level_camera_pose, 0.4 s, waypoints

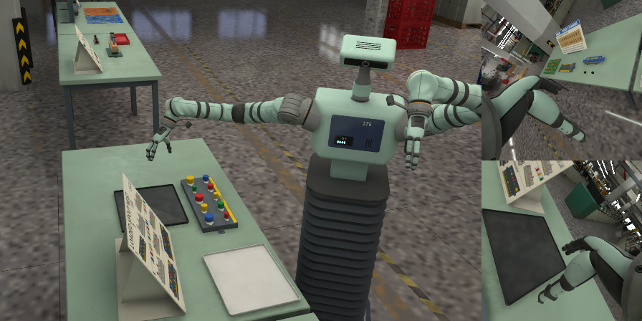R -286 883 1804, 0 100 -1, -67 0 -74, 81, tips 12 -11 103, 18 89 104, 4 90 105. L 480 571 1211, 0 100 0, 20 0 98, 81, tips 13 10 103, 18 -89 104, 3 -90 105. Base. Camera 1056, 2 44 90, 100 -4 0
R428721701500600499433500426081t500500500i500500500m500500500 L620643553500600500520500598081t500500500i500500500m500500500 B500500500

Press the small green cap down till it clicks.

R427721701499600500432500426081
